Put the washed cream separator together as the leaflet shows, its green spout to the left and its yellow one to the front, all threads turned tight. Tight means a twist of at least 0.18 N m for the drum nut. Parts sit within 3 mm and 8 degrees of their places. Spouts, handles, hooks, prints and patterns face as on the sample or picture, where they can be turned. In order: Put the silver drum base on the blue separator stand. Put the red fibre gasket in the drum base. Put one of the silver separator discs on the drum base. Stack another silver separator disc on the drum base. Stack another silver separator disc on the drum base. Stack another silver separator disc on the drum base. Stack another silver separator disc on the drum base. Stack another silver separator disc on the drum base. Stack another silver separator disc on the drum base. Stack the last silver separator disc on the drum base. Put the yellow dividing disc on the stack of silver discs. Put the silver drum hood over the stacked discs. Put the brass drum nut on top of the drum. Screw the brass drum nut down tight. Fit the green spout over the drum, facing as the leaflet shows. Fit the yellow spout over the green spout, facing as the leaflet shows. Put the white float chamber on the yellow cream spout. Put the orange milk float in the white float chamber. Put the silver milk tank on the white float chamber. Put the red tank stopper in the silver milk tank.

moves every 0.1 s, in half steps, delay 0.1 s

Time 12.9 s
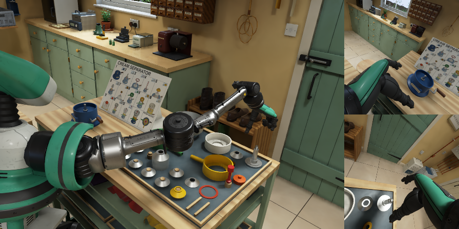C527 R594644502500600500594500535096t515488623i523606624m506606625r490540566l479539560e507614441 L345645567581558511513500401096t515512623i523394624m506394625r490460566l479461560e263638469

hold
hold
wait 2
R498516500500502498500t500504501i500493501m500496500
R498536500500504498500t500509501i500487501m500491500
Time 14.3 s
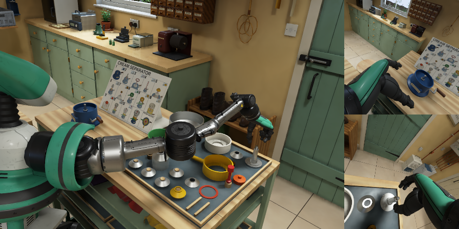C527 R594656502501600500595499530043t515517624i524573626m506576625r490540566l479539560e509619436 L345644567581558511513500401096t515512623i523394624m506394625r490460566l479461560e263639469

Rt500502500m500496500
Rt500499500i500499500m500499500
Rt500505499i499496499m500495499r500501499l500500499
Rt500502500i500499500m500499500r500501500
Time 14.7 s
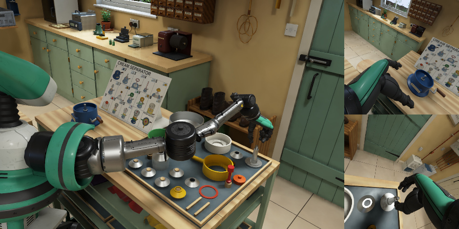C527 R594656502501600500595499530035t515521624i524571626m506571625r490540566l478539560e509619436 L345644567581558511513500401096t515512623i523394624m506394625r490460566l479461560e263639469

Rt500505499i500497499m500498499
Rt500499500i500501500m500501500l501500500
R500502498
R502522492500500502500
R504544486
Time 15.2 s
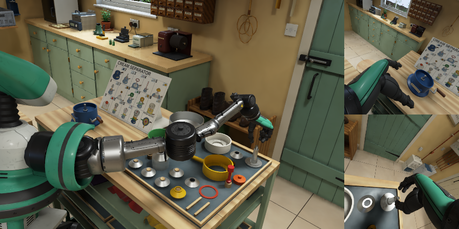C527 R594658501500600500595500530031t515524624i523570625m506570625r490541566l479539559e509620436 L345644567581558511513500401096t515512623i523394624m506394625r490460566l479461560e263639469

R504558488
R502560494
R500550498
R500532500
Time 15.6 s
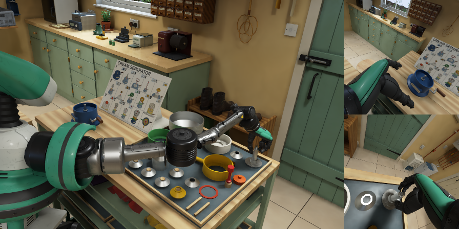C527 R595669500500600500595500530032t515523624i523570625m506570625r490541566l479539559e510623434 L345644567581558511513500401096t515512623i523394624m506394625r490460566l479461560e263639469

R500514498
R500504498
hold
Rt500502500i500498500m500498500
Rt500504500i500496500m500496500
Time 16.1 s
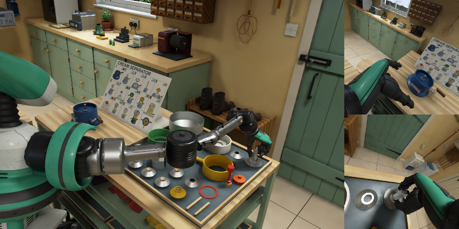C527 R595672500500600500595500530031t515524624i523569625m506570625r490541566l479539559e510624433 L345644567581558511513500401096t515512623i523394624m506394625r490460566l479461560e263639469

hold
Rt500503500i500496500m500496500
Rt500503500i500496500m500496500
Ri500496500m500496500
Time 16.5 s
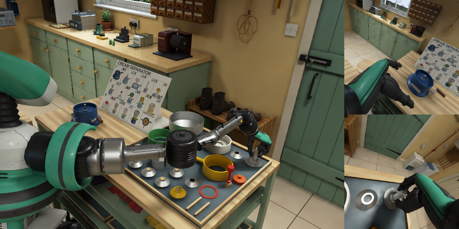C527 R595672500500600500595500530021t515528624i523564625m506564625r490541566l479539559e510624433 L345644567581558511513500401096t515512623i523394624m506394625r490460566l479461560e263639469

Rt500503500i500496500m500496500
Rt500503500i500496500m500496500
Rt500503500i500496500m500496500
Rt500499500i501500500m500496500
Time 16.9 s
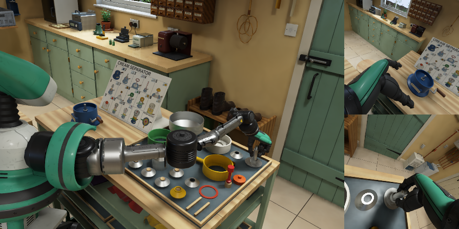C527 R595672500500600500595500530015t515530624i524561626m506560625r490541566l479539559e510624433 L345644567581558511513500401096t515512623i523394624m506394625r490460566l479461560e263639469

Ri500501500m500496500
Rt500503499i500497499m500500499
Rt500510498i499495499m500498499r500500498l500500499
Ri499495499r500500497l500500497
Rt501510498m500497499
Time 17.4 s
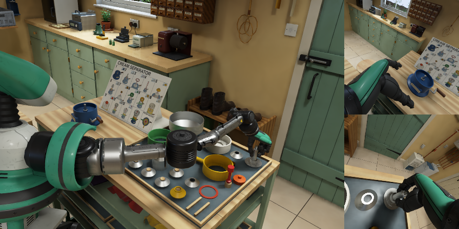C527 R595672500500600500595500530014t515530624i524560625m506558625r490541566l479539559e510624433 L345644567581558511513500401096t515512623i523394624m506394625r490460566l479461560e263639469

Ri499494498m500496498r500500497l501500497
Rt501510497i499493498m500495498r500500497
Rl501501498
Rt501511497r500500497l500500498
R500496500l500500498
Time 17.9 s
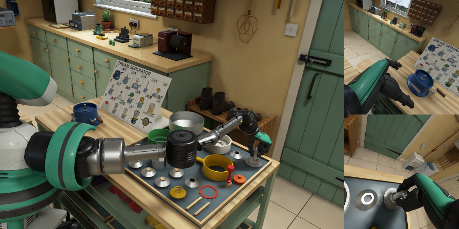C527 R595672500500600500595500530012t515531624i524559626m506558625r490541560l479540554e510624433 L345644567581558511513500401096t515512623i523394624m506394625r490460566l479461560e263639469

R500478500t502512497r500501497l500500498
R496456502i499493498l500501498
R486428506500496500500t502513496i498492497m500494497r500501498
R470410511500492500500t502514496i498491497l500501499 L498498500500498500500
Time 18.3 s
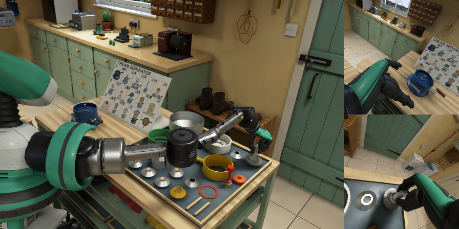C527 R594666500500600500595500530012t515532624i524560626m506558625r490541558l479540552e510623433 L345644567581558511513500401096t515512623i523394624m506394625r490460566l479461560e263639469

R445412520500488500500r499501499l500501499
R425428530500486500500r499501499 L498500498
R411448537500486500500
R401466539500486500500
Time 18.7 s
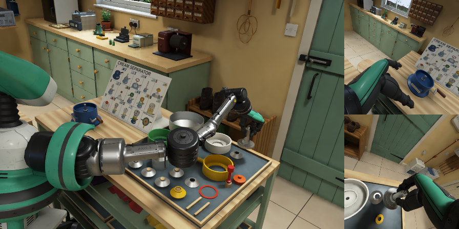C527 R579648506500600500592500540012t515532624i524560626m507557625r490542556l478541551e511620428 L345644567581558511514500401096t515512623i523394624m506394625r490460566l479461560e263638469

R395482543500484502500
R395490543500482502500
R395494543500482502500e500494496 Le500500502
R395498543498482502500
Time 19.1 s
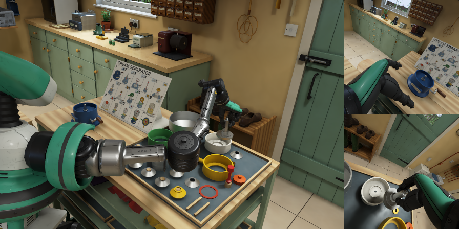C527 R557646516500600500586499551012t515532624i524560626m507557625r490542556l478541551e511620425 L345644567581558511514500401096t515512623i523394624m506394625r490460566l479461560e263638469

R393496543500480502500
R393496543500478502500
R395496541500478502500
R395496543500478502500
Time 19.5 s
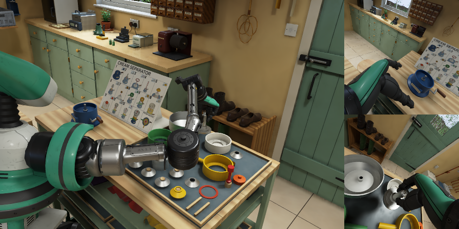C527 R535645525500600500577500563012t515532624i524560626m507557625r490542556l478541551e511619427 L345644567581558511514500401096t515512623i523394624m506394625r490460566l479461560e263638469

R397496543500480500500
R397494543500478500500e493484534
R397494541500478502500e491480536 Le502510500
R397496541500478502500e489480540
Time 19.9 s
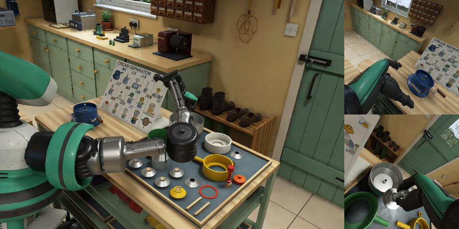C527 R513644535500600500566500575012t515532624i524560626m507557625r490542556l478541551e509616434 L345644567581558511514500401096t515512623i523394624m506394625r490460566l479461560e263639469

R397496541500478500500
R397492543500476500500
R397494541500478502500 L500498500
R397494541500478502500
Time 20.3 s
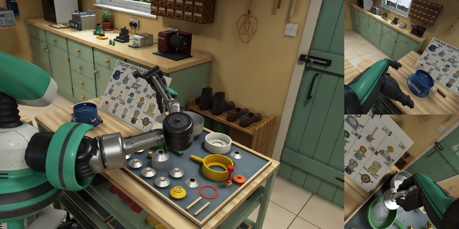C527 R493644543500600500554500584012t515532624i524560626m507557625r490542556l478541551e507614442 L345644567581558511514500401096t515512623i523394624m506394625r490460566l479461560e263640469

R397496541500478500500e472480555
R397494543500478500500e470482555
R397494541500478500500e464482557
R397496541500478500500e460486559
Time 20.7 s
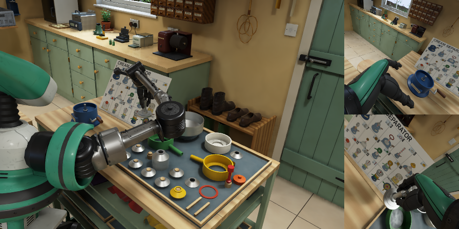C527 R471643553500600499540501592012t515532624i524560626m507557625r490542556l478541551e501610454 L345644567581558511514500401096t515512623i523394624m506394625r490460566l479461560e263639469

R399494543502480500500e456486559
R397494541502480502500e452490559
R397494541502480502500e446490556
R397494541500480500500e440492556
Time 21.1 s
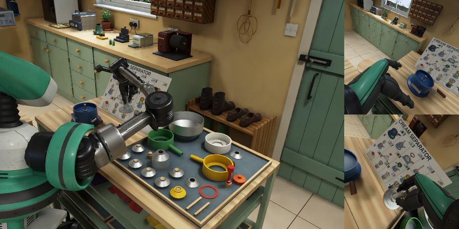C527 R446642563500600499523501597012t515532624i524560626m507557625r490542556l478541551e489607470 L345644567581558511514500401096t515512623i523394624m506394625r490460566l479461560e263640469

R397492543500482500500e434492554
R397496543500482500500e428494552
R397496543502484500500e422496550
R397492541502486500500e419500544
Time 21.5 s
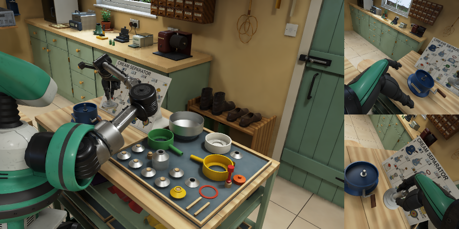C527 R423641573500600499510501599012t515532624i524560626m507557625r490542556l478541551e473606482 L345644567581558511514500401096t515512623i523394624m506394625r490460566l479461560e263640469

R397494541502486500500e411504541
R399494541502486502500e405500535
R405498539502488502500
R417498535502490500500
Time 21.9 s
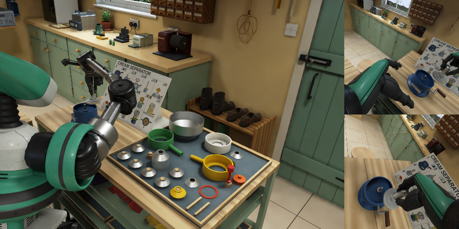C527 R404641581500600499501501600012t515532624i524560626m507557625r490542556l478541551e457606489 L345645567581558511514500401096t515512623i523394624m506394625r490460566l479461560e263640469

R441508524
R468512513502498500500
R490508506502498500500
Rt503514496i498490497m499495498r500501499
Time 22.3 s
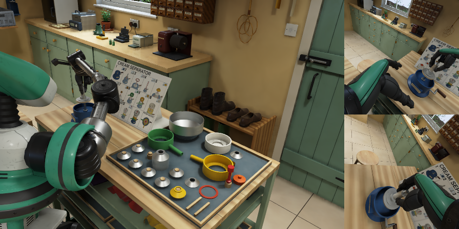C527 R393643586500600499497501600012t515532624i524560626m507557625r490542556l478541551e441609492 L345644567581558511514500401096t515512623i523394624m506394625r490460566l479461560e263640469

R502498500
hold
hold
hold
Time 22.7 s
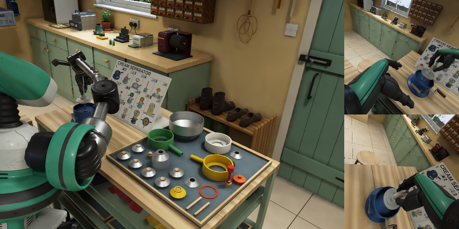C527 R393643586500600499497501600011t516532624i524560626m506557625r490543556l478541551e441609492 L345644567581558511514500401096t515512623i523394624m506394625r490460566l479461560e263640469

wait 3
R500496498
hold
hold
Rt501513496i498490496m500497499
hold
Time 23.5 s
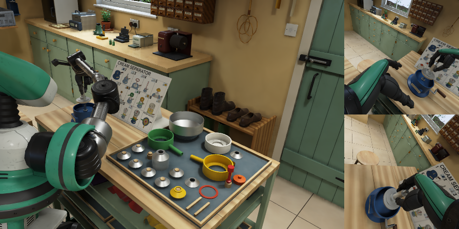C527 R393643586500600500497500600011t516532624i524560626m506557625r490543556l478541551e442609492 L345644567581558511514500401096t515512623i523394624m506394625r490460566l479461560e263640469

R502498498
R506506496504500502500
R510514494506500504500
R510518494
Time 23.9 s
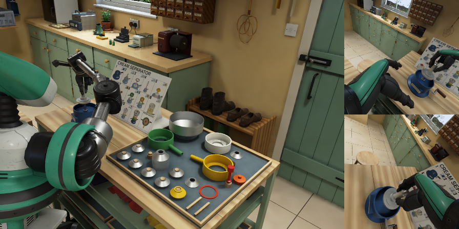C527 R394644585499600501497499600011t515532624i524559626m506557625r490543556l478541551e443609492 L345644567581558511514500401096t515512623i523394624m506394625r490460566l479461560e263640469

R504518496502500502500
R498518498
R498518500
R500524500
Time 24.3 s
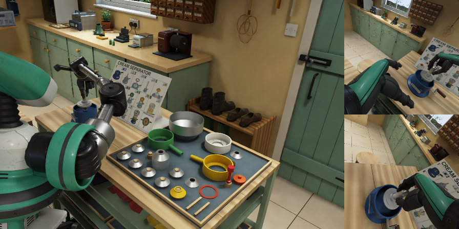C527 R394649585498600503497497600011t515532624i524559626m506557625r490543556l478541551e448611492 L345644567581558511514500401096t515512623i523394624m506394625r490460566l479461560e263640469

R500530498
R500526498e504506500
R500520500t502510497i498492497m500497499e500500500
R500508498t501503499i499497499m500499499
